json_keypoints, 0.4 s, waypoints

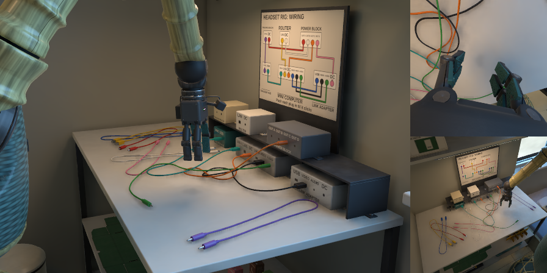R 627 -85 116, 4 -4 -100, -78 -63 -1, 66. Camera -18 -1038 464, 56 79 -26, 82 -58 -1
{"arm": {"points": [622.0, -80.2, 235.6, 660.3, -57.8, 116.1, 593.4, -111.5, 115.5]}}

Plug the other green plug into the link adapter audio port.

{"arm": {"points": [484.9, -67.5, 219.3, 527.6, -61.0, 99.4, 444.0, -80.5, 99.3]}}
